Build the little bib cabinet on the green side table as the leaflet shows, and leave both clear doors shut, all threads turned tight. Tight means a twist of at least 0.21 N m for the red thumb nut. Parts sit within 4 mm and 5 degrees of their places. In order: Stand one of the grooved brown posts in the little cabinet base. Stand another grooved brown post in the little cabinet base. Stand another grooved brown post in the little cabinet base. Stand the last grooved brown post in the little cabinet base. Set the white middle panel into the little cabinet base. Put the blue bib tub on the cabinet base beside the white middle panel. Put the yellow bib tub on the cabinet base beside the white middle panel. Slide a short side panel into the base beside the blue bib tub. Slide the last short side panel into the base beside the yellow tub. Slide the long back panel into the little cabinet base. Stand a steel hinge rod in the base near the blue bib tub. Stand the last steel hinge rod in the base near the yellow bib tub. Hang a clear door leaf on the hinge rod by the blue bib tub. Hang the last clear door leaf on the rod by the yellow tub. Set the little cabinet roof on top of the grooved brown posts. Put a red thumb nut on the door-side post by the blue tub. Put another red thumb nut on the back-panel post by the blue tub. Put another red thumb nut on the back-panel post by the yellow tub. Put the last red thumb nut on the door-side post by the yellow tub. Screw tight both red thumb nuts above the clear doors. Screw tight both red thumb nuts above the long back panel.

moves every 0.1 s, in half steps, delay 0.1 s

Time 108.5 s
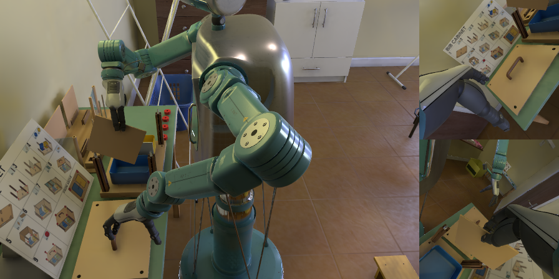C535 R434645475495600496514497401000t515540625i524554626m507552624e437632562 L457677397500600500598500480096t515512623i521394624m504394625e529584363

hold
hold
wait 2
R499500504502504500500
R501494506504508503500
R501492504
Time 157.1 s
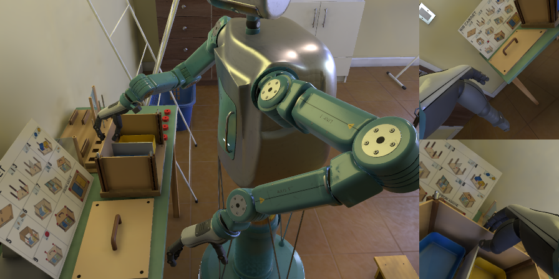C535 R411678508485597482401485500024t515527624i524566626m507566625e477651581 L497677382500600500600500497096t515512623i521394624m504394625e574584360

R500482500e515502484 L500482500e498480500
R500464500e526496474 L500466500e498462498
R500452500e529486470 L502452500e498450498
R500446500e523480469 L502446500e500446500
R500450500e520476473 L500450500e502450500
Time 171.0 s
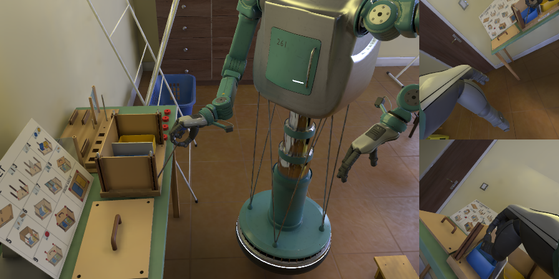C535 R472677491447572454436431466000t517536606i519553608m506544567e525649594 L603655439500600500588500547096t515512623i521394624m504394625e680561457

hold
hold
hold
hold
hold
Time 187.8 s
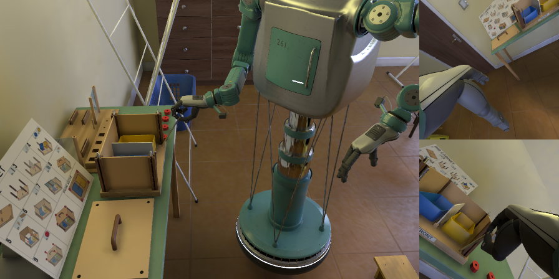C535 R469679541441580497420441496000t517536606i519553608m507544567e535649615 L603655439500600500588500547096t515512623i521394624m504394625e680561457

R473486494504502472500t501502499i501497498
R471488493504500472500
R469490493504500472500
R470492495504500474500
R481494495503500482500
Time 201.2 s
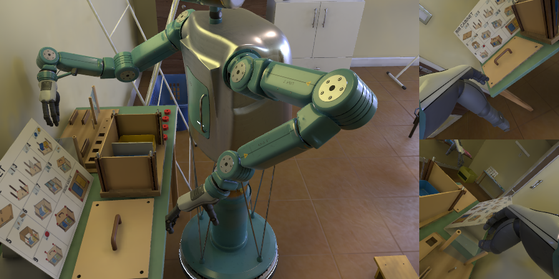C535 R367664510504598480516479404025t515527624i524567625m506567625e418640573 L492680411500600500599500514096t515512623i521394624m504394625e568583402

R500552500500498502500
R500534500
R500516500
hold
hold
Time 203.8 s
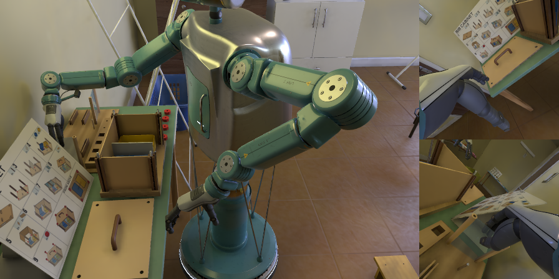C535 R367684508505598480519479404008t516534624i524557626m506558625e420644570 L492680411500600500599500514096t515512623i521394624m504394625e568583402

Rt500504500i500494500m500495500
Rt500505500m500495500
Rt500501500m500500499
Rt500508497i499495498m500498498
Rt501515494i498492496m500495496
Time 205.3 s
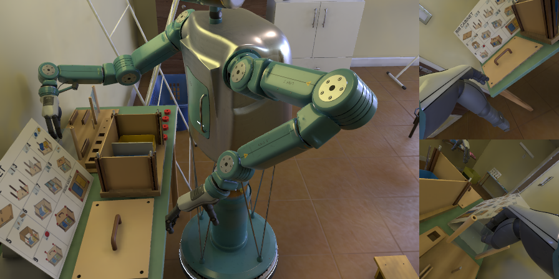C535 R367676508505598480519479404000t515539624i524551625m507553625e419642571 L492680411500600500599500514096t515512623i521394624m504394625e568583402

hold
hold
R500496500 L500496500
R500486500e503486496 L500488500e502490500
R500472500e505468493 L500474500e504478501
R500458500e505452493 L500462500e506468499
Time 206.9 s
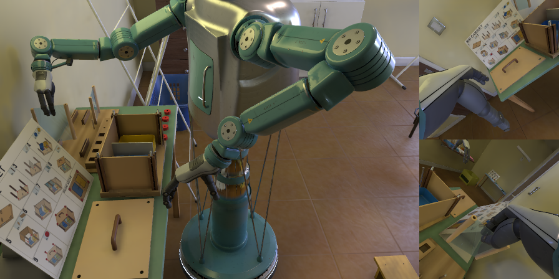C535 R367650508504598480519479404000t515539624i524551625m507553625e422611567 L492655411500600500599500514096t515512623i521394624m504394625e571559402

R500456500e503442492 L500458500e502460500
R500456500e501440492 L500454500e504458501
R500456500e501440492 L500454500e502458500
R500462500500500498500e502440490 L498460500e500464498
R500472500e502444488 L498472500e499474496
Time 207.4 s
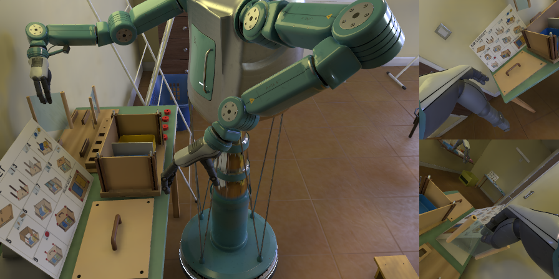C535 R367638508504598480519479404000t515539624i524551625m507553624e422595565 L492643411500600500599500514096t515512623i521394624m504394625e571548402

R500486500e501466492 L500486500e498484498
hold
hold
hold
hold
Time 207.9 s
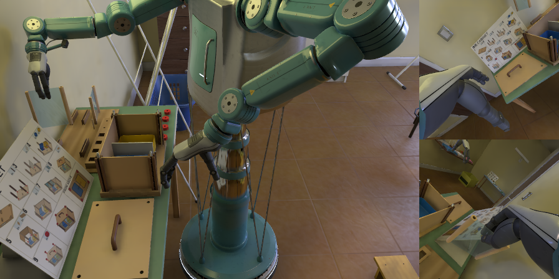C535 R367636508505598480519479404000t515539624i524551625m507553625e423591564 L492641411500600500599500514096t515512623i521394624m504394625e571546402

Rt504517493i498491497
B497500502
B489502507
B478503514
B467505521
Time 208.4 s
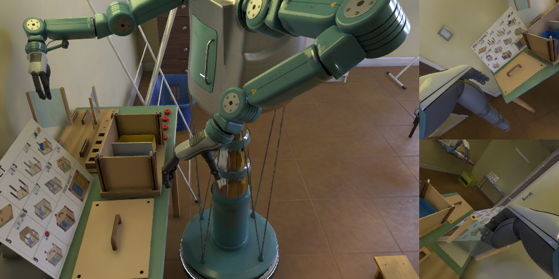C535 R370637506506598480520479404000t516539624i525551626m507553624e426591563 L496640411501600500599499516096t515512623i521394624m504394625e578546404

B457506527
B449507532
B443507537
B439507540
B437507541
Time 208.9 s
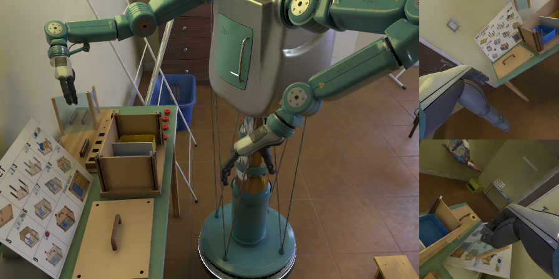C535 R400636496508598481531479407000t516539624i525551626m507553624e450591559 L537640417500600500596500528096t515512623i521394624m504394625e621546421

B437507541
B439507539
R498500500 B443507537
B449507533
B457506528
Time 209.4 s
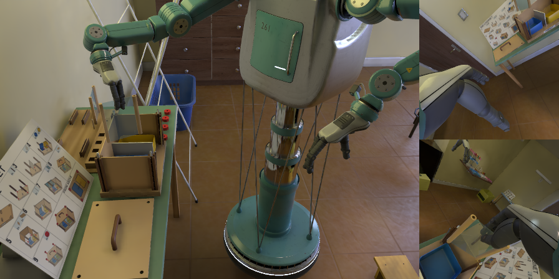C535 R435636490510598482544479413000t516539624i525551626m507553624e473591559 L581640430500600500591500541096t515512623i521394624m504394625e659546443

B466504522
B476503515
B488502508
hold
hold
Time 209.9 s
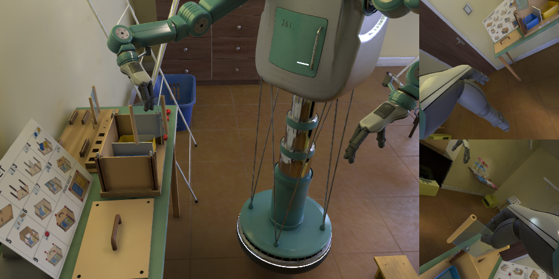C535 R454636488511598482550479416000t516539624i525551626m507553624e487591560 L605640440500600499588500547096t515512623i521394624m504394625e682546458

hold
hold
hold
hold
Ri496490496m499493497
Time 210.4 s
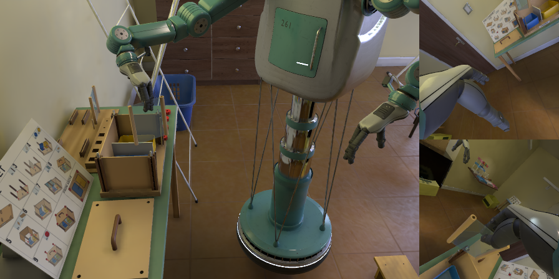C535 R454636488511598483550479416000t516539624i525551626m507553624e487591559 L604640440500600500588500547096t515512623i521394624m504394625e681546458

hold
hold
R500500500502506500500
R500500500502512500500
R500502502504522501500
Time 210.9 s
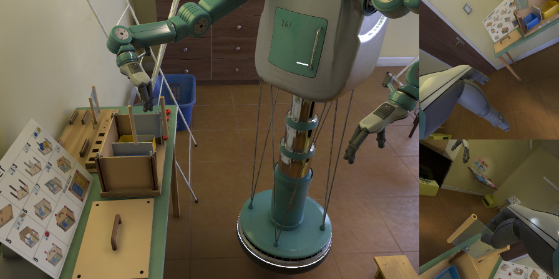C535 R454636488511598483548480414000t516539624i523552626m506552625e487593561 L604640440500600500588500547096t515512623i521394624m504394625e681546458

R498502502506532501500
R498502502506536503500
R500500500506538503500
R500502500506538501500
R500502502506538501500
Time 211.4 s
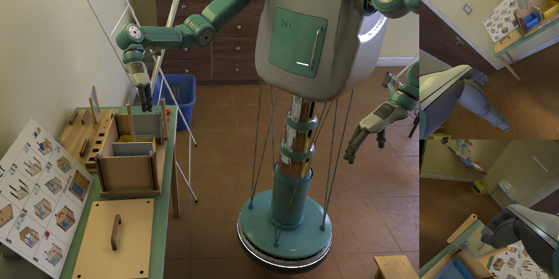C535 R453636488505599485524485404000t516539624i523552626m506552625e491604567 L604640440500600500588500547096t515512623i521394624m504394625e681546458

R500502502506538501500
R500502500506538503500
R498502500506538503500
R498502500506538501500
R498500500506538501500e507510507
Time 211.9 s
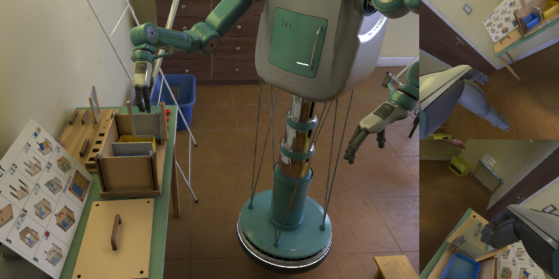C535 R452637489499600491486491401000t516539624i523552626m506552625e496612571 L604640440500600500588500547096t515512623i521394624m504394625e681546458

R500502500506538501500
R500502502506538501500
R500502500508538501500e502502500
R498502500508538503500e494496501
R496502499506538503500
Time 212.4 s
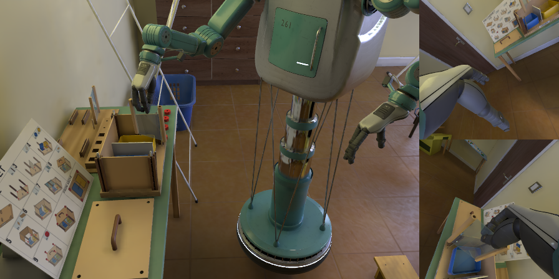C535 R452638489496600497456496410000t516539624i523552626m506552625e498614571 L604640440500600500588500547096t515512623i521394624m504394625e681546458

R498502500506538501500e497492491
R500500500506538501500e493488491
R498500502508538501500e490484488
R500502500508538501500e493484483
R498502500506538501500e491480480
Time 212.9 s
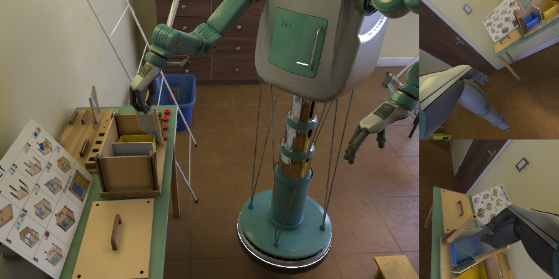C535 R452638489495600505428500431000t516539624i523552626m506552625e496611569 L604640440500600500588500547096t515512623i521394624m504394625e681546458

R498502500506538501500
R496502501508538503500
R498502500508538503500
R498502500506538501500t502517493
R498502500506538501500
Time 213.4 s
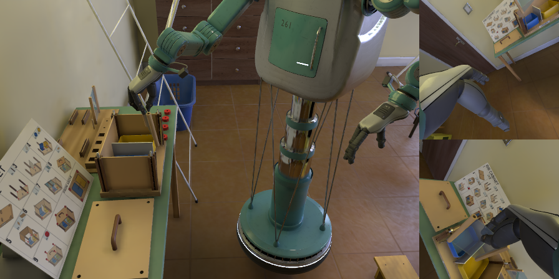C535 R451639490496599513407502464000t516539624i523552626m506552625e498606559 L604640440500600500588500547096t515512623i521394624m504394625e681546458

R498502502508538501500
R498502500508536503500
R498502500506536503500
R498500500506532501500
R498500500504524501500e500468474
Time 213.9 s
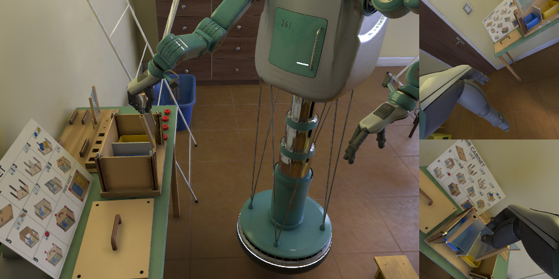C535 R450639490500598519400501494000t515539624i523552626m506553625e501601551 L604640440500600500588500547096t515512623i521394624m504394625e681546458

R498500500502514500500
R498500502502508500500
hold
hold
hold
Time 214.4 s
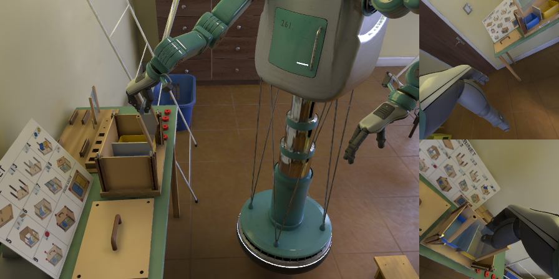C535 R450639490503598521400501507000t515539624i523552626m506553625e501596546 L604640440500600500588500547096t515512623i521394624m504394625e681546458

hold
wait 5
R498500500
hold
hold
hold
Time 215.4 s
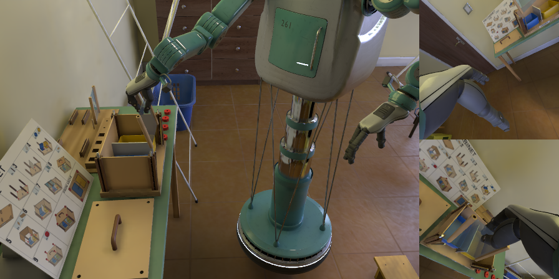C535 R450640490503598521400501507000t515539624i523552626m506553625e501596546 L604640440500600500588500547096t515512623i521394624m504394625e681546458

R502508498498496500500
R503516496496494499500i498490496m499494498
R502522498496492501500
R502520498498494502500
R502516500498496500500
R502510500
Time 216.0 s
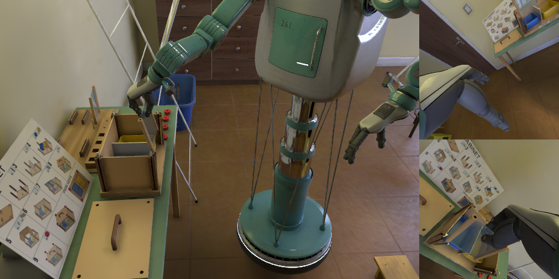C535 R450643490501598519400501502000t515539624i524551626m506553625e501599548 L604640440500600500588500547096t515512623i521394624m504394625e681546458

R502504502
R503502505
R505502507
R507502507
R507500507
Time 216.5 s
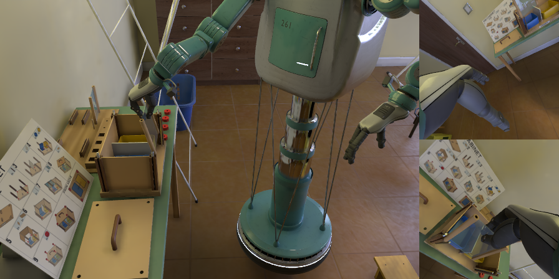C535 R451645490502598518400501501000t515539624i523551626m506553626e502601550 L604640440500600500588500547096t515512623i521394624m504394625e681546458

R507502507500500502500
R510504514493500507500
R517508519484500514500
R521512523479500519500
R519516523481500517500
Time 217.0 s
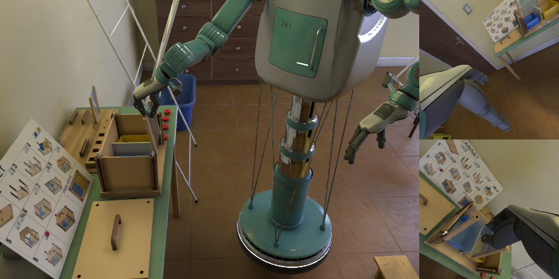C535 R454646494494599510400494502000t515539624i523551626m506553626e503611560 L604640440500600500588500547096t515512623i521394624m504394625e681546458

R512512514488500510500
hold
hold
hold
hold
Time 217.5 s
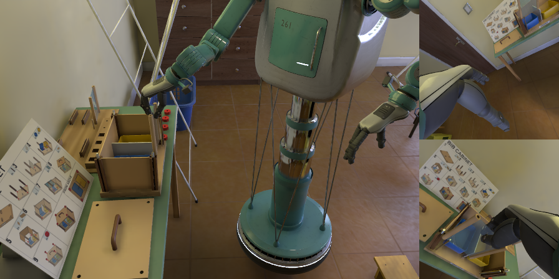C535 R456648496488599503401488502000t515539624i523551626m506553626e504615565 L604640440500600500588500547096t515512623i521394624m504394625e681546458

R500494500e492494501
R500486500
R500480500
R500482500
R500488500
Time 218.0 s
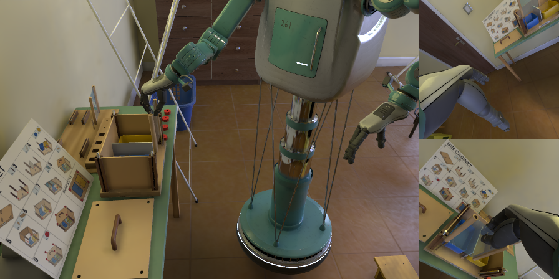C535 R456645496488599503401488502000t515539624i524551626m506553626e502614565 L604640440500600500588500547096t515512623i521394624m504394625e681546458

hold
hold
hold
Rt502516494m500493496
hold
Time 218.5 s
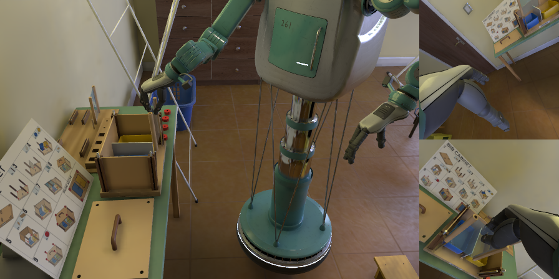C535 R456644496488599503401488502000t515539624i524551626m506553626e502614564 L604640440500600500588500547096t515512623i521394624m504394625e681546458

hold
R495496495504500499500
R489494490509502495500
R484490483515502492500
R483488479518502491500
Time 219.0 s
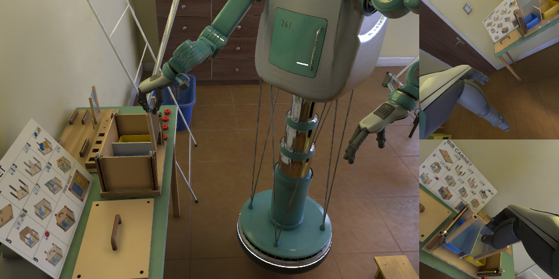C535 R455643495490599508401490503000t515539624i523551626m506552625e502612562 L604640440500600500588500547096t515512623i521394624m504394625e681546458

R481486477520502491500
R481486479519502493500
R485488481515500492500
R490492488511500494500
R495494495
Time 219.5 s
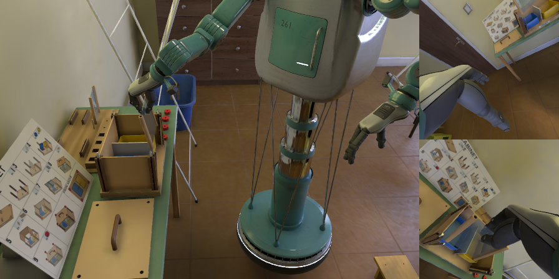C535 R450640490499597525400498503000t515539624i523551626m506552625e502596546 L604640440500600500588500547096t515512623i521394624m504394625e681546458

hold
hold
hold
hold
hold
hold
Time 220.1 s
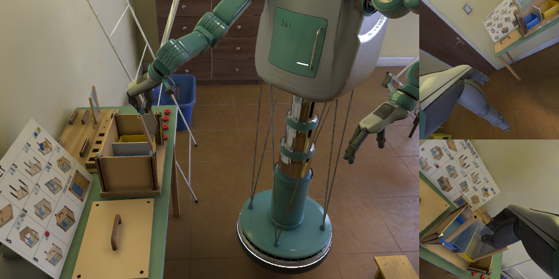C535 R450639490499597525400498503000t515539624i523551626m506552625e502596546 L604640440500600500588500547096t515512623i521394624m504394625e681546458

R500510498e494492499
R500518498498500498500e494494499
R498520498e498496500
R500522500498500498500e498500500
R502516500
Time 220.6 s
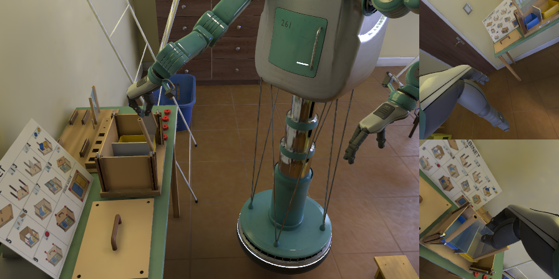C535 R450643489500597524400499503000t515539624i523551626m506552625e501595546 L604640440500600500588500547096t515512623i521394624m504394625e681546458

R502510502
R504504503
R505500505
R505500507
R505500507
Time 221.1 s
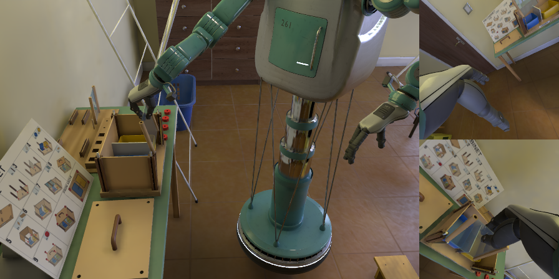C535 R451645490500597524400499503000t515539624i523551626m506552625e501597547 L604640440500600500588500547096t515512623i521394624m504394625e681546458

R505500507
R507502507
R510504512493500507500
R517506519483500516500
R520512525479500519500
